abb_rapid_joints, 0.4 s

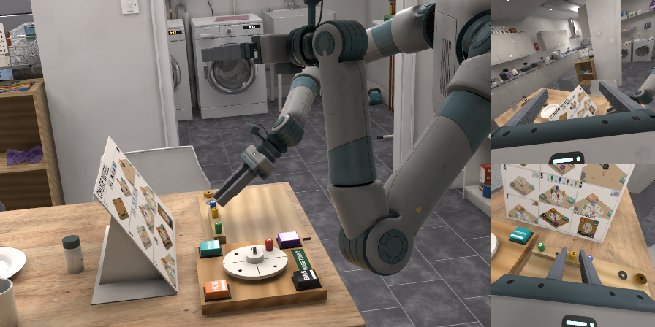R joints 65 44 -101 112 6 -52 -96, 667 -150 89, 74 26 -62, 33 -94 0, 30. L joints 40 27 12 137 -108 87 0, 572 205 539, 70 -70 -14, -71 -70 -11, 128. Torso joints 755. Base. Camera 484 1402 738, 7 -94 -33, -100 -5 -6
T_ROB_R: MoveAbsJ [64.6,44.1,-101.1,112.5,5.8,-52.0,-96.3], vmax, fine, tool0;
T_ROB_R: g_MoveTo 30.2;
T_ROB_L: MoveAbsJ [39.5,27.0,11.8,136.8,-108.5,87.1,-0.4], vmax, fine, tool0;
T_ROB_L: g_MoveTo 128.0;
Set_torso [755.2];
Set_base [0.0,0.0,0.0];

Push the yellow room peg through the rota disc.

T_ROB_R: MoveAbsJ [62.5,41.7,-100.9,106.9,4.0,-49.0,-95.6], vmax, fine, tool0;
Set_base [-0.2,0.0,0.0];
